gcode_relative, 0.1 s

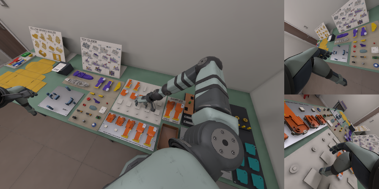R 454 -238 53, 2 4 -100, 77 64 4, 60, tips 13 3 105, 20 76 106, 5 76 105, -8 34 55. L 520 213 389, 0 0 -100, -100 0 0, 81, tips 13 10 103, 18 -89 104, 3 -89 105, -11 -90 102. Base. Head -31 54. Camera 116 -39 748, 50 -30 -81, -52 -85 0

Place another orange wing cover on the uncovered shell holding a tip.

T1 G91 G1 X17.2 Y-10.2 Z-1.3 A0.0 B0.0 C0.0 S60.4
